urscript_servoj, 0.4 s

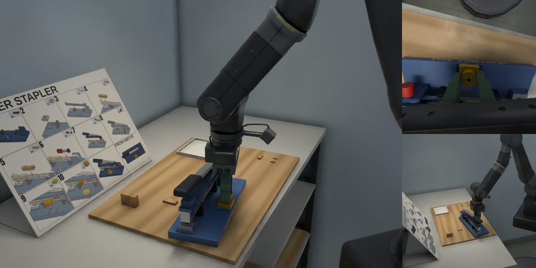R joints -50 38 103 0 39 168, 375 276 903, 0 0 -100, -88 47 0, 25. Torso joints 489. Base. Camera -324 558 1349, 88 -28 -38, -31 -95 -1
servoj([-0.8740, 0.6638, 1.7969, 0.0025, 0.6822, 2.9346])
rq_move(197)
set_torso([0.489])
set_base([0.000, 0.000, 0.0000])

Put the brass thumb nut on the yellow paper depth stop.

servoj([-0.8737, 0.6660, 1.7957, 0.0015, 0.6824, 2.9300])
rq_move(162)
